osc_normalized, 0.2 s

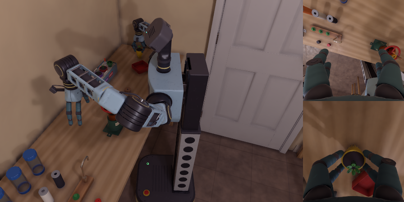R 228 -750 913, 0 0 -100, -97 25 0, 42, tips 18 -29 131, 19 29 131, -19 29 131, -19 -29 131. L 402 251 1195, 0 0 -100, 0 -100 0, 112, tips 19 66 131, 19 -66 131, -19 -66 131, -19 66 131. Base. Camera 85 948 1890, 2 -74 -67, -100 -3 1

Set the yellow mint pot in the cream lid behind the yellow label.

[0.027, 0.006, 0.152, 0.002, 0.002, -0.090, 0.52, 0.000, 0.000, 0.000, 0.000, 0.000, 0.000, 0.000, 0.000, 0.000, 0.000, 0.000, 0.000, 0.000, 0.000, 0.000, 0.000, 0.000, 0.000, -1.00, 0.000, 0.000, 0.000, 0.000, 0.000, 0.000, 0.000, 0.000, 0.000, 0.000, 0.000, 0.000, 0.000, 0.000, 0.000]
